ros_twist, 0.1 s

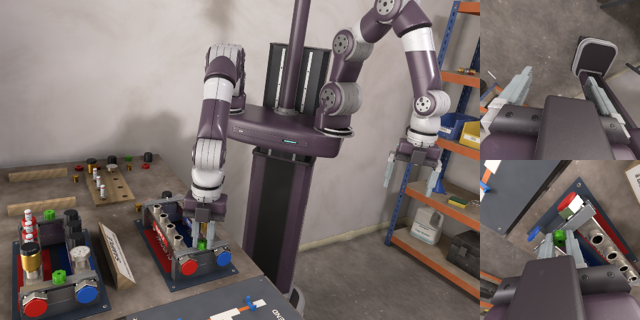R 551 -23 93, 0 0 -100, 28 -96 0, 23. L 241 417 226, 0 0 -100, 0 -100 0, 94. Base. Camera 1235 276 600, -88 -29 -36, -35 93 10

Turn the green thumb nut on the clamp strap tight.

right_twist: {linear: {x: -0.003, y: 0.005, z: 0.000}, angular: {x: -0.05, y: -0.07, z: -2.18}}
right_gripper: {position: 0.019}
left_twist: {linear: {x: 0.000, y: 0.000, z: 0.000}, angular: {x: 0.00, y: 0.00, z: 0.00}}
left_gripper: {position: 0.094}
cmd_vel: {linear: {x: 0.000, y: 0.000}, angular: {z: 0.00}}
